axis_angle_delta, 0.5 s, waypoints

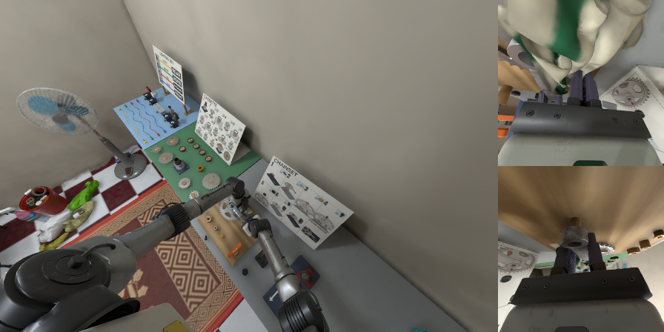R 399 178 40, 9 46 -88, -98 21 0, 22. L 467 250 37, -7 -36 -93, 98 -21 1, 2. Base. Head 35 57. Camera 217 40 949, 44 31 -84, 58 -81 0

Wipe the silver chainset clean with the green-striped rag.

right position: 0.0 0.0 0.0; rotation: 0.05 -1.00 0.09 0.2; gripper: 0.0
left position: 0.7 1.4 -0.2; rotation: -0.81 0.56 0.17 0.4; gripper: 0.1
base: 0.0 0.0 0.0
head: 0.1 0.0
